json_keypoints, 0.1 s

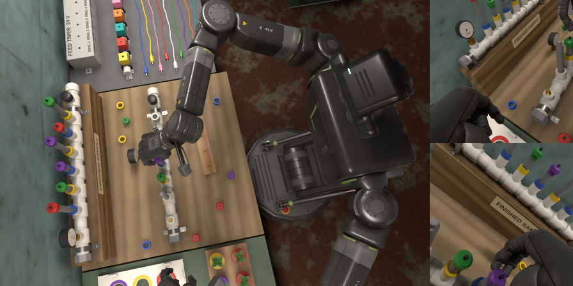R 594 -31 137, 0 0 -100, 100 0 0, 16, tips 15 32 124, 25 63 125, 5 63 125, -10 43 56, -22 42 51. L 575 304 163, -12 -21 -97, -87 50 0, 26, tips 15 -19 124, 15 -76 125, 6 -44 74, -10 -41 66, -21 -40 59. Base. Camera 464 193 991, -6 -27 -96, -98 19 0
{"right": {"points": [593.8, -30.9, 257.5, 575.7, -30.5, 137.5, 611.8, -30.6, 137.5], "thumb": [15.4, 31.8, 123.7], "index": [25.2, 62.5, 125.1], "middle": [5.4, 63.3, 125.0], "ring": [-10.0, 43.2, 55.7], "little": [-21.8, 41.8, 50.6]}, "left": {"points": [589.8, 329.3, 279.0, 555.2, 315.0, 162.7, 595.2, 292.1, 162.7], "thumb": [15.0, -18.5, 124.2], "index": [15.1, -75.6, 125.3], "middle": [6.0, -43.6, 74.2], "ring": [-9.7, -40.5, 65.6], "little": [-21.4, -39.5, 59.2]}, "base": [0.0, 0.0, 0.000]}

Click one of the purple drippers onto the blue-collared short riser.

{"right": {"points": [593.7, -30.7, 250.3, 583.2, -30.3, 130.3, 604.1, -30.4, 130.3], "thumb": [19.3, 64.6, 108.2], "index": [21.2, 45.2, 118.5], "middle": [5.2, 46.6, 117.1], "ring": [-10.3, 42.6, 55.9], "little": [-21.4, 41.8, 50.5]}, "left": {"points": [589.9, 329.2, 279.0, 555.3, 314.9, 162.7, 595.1, 292.0, 162.7], "thumb": [15.2, -18.8, 124.3], "index": [15.1, -75.5, 125.3], "middle": [5.7, -43.9, 74.1], "ring": [-9.7, -40.5, 65.7], "little": [-21.2, -39.5, 58.7]}, "base": [0.2, 0.0, 0.000]}
